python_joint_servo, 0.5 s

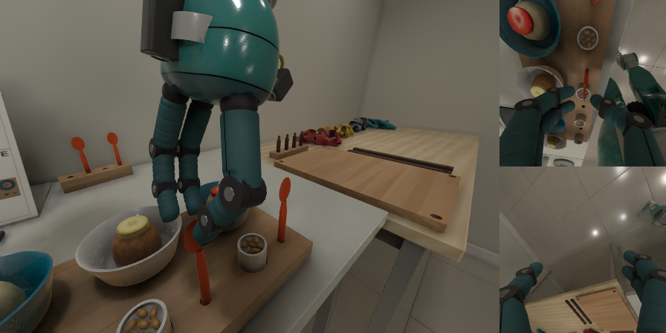R joints 62 135 -38 114 -62 89 70, 272 -503 346, 20 -17 -97, -47 85 -25, 112, tips 0 -65 145, 12 64 147, -12 63 147. L joints 113 52 -96 122 -66 79 -31, 295 113 133, -18 16 -97, -46 -88 -6, 21, tips 0 19 146, 12 -19 146, -12 -18 147. Torso joints 487. Base. Head 19 22. Camera 196 31 222, 88 31 -37, 33 -94 0
right.servo_j([1.078, 2.353, -0.661, 1.988, -1.080, 1.558, 1.228])
right.gripper.move(0.112)
right.move_thumb(0.000, -0.065, 0.145)
right.move_index(0.012, 0.064, 0.147)
right.move_middle(-0.012, 0.063, 0.147)
left.servo_j([1.968, 0.900, -1.673, 2.134, -1.155, 1.375, -0.549])
left.gripper.move(0.021)
left.move_thumb(0.000, 0.019, 0.146)
left.move_index(0.012, -0.019, 0.146)
left.move_middle(-0.012, -0.018, 0.147)
torso.move(0.487)
base.move(0.000, 0.000, 0.000)
head.move(0.336, 0.384)

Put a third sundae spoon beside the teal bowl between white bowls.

right.servo_j([1.079, 2.354, -0.661, 1.987, -1.080, 1.558, 1.226])
right.gripper.move(0.113)
right.move_middle(-0.012, 0.064, 0.147)
left.servo_j([2.007, 1.203, -1.622, 2.142, -1.102, 1.514, -0.765])
left.move_thumb(0.000, 0.020, 0.146)
left.move_middle(-0.012, -0.019, 0.147)
head.move(0.335, 0.384)
